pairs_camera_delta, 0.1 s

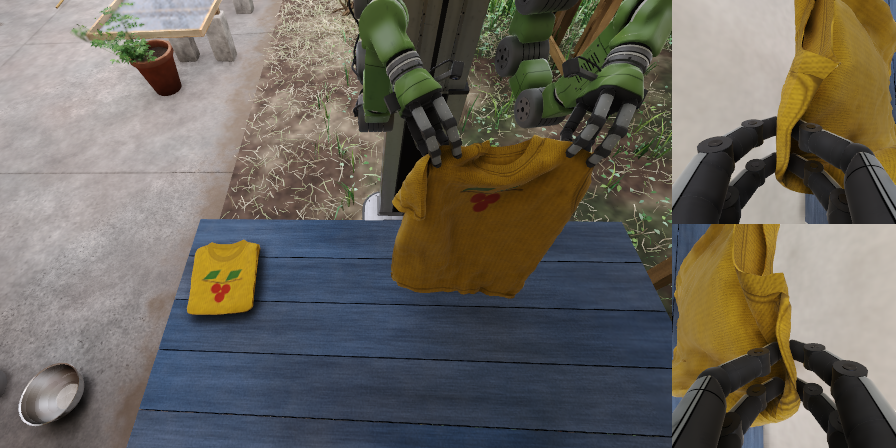R 187 -120 583, 41 91 -1, -8 2 -100, 0, tips 17 -7 148, 18 8 149, -18 8 149, -18 -7 149. L 411 -118 565, -43 90 5, 8 -2 100, 0, tips 19 7 147, 18 -8 147, -18 -7 148, -18 8 148. Base. Camera 1750, -6 -55 -83

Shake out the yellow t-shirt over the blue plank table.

R: position x=-6 y=+5 z=-79 rotation rx=+0.5 ry=-0.1 rz=+0.0 thumb thumb_x=+1 thumb_y=+31 thumb_z=-19 index index_x=+0 index_y=-43 index_z=-31 middle middle_x=+0 middle_y=-43 middle_z=-31 ring ring_x=+0 ring_y=+43 ring_z=-31 | L: position x=-6 y=+5 z=-79 rotation rx=+0.5 ry=+0.1 rz=+0.0 thumb thumb_x=+0 thumb_y=-27 thumb_z=-17 index index_x=+0 index_y=+39 index_z=-27 middle middle_x=+0 middle_y=+41 middle_z=-30 ring ring_x=+0 ring_y=-41 ring_z=-29 | base forward=+0 left=+0 turn_left=+0.0
